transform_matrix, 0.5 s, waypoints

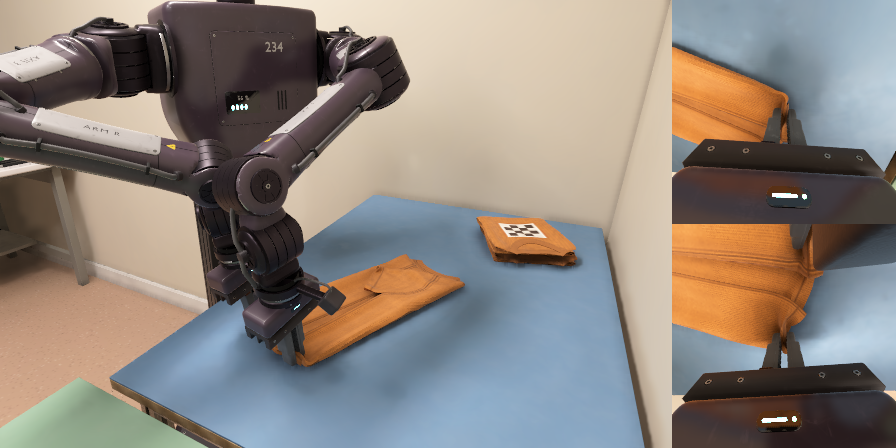R 301 -100 16, -1 20 -98, 32 -93 -19, 8. L 420 -94 16, -11 17 -98, 33 -92 -19, 9. Base. Camera 887 -313 431, -78 50 -37, 54 84 0
right matrix: 0.946 0.325 -0.009 0.301 0.320 -0.927 0.196 -0.100 0.055 -0.188 -0.981 0.016; gripper: 0.008
left matrix: 0.937 0.330 -0.115 0.420 0.346 -0.924 0.165 -0.094 -0.051 -0.195 -0.980 0.016; gripper: 0.009
base: 0.000 0.000 0.000

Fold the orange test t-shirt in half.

right matrix: 0.946 0.323 -0.020 0.300 0.319 -0.923 0.214 -0.099 0.051 -0.209 -0.977 0.014
left matrix: 0.937 0.331 -0.116 0.420 0.346 -0.923 0.165 -0.091 -0.052 -0.195 -0.979 0.014; gripper: 0.008
base: -0.001 0.000 0.001
